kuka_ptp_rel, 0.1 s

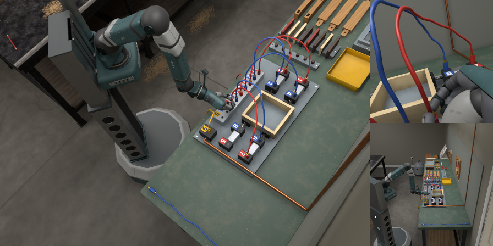R joints 37 51 128 -64 64, 515 -297 910, 81 6 -58, 12 -99 7, 0, tips 18 35 106, 19 55 108, 6 44 73. Torso joints 695. Base. Camera 327 -1014 2100, -3 50 -87, 96 -22 -16

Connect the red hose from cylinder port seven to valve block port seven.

PTP_REL {A1 -0.12, A2 0.95, A3 -0.42, A4 -0.51, A5 0.06}
SET_middle({middle_x 0.1, middle_y 0.0, middle_z -1.6})
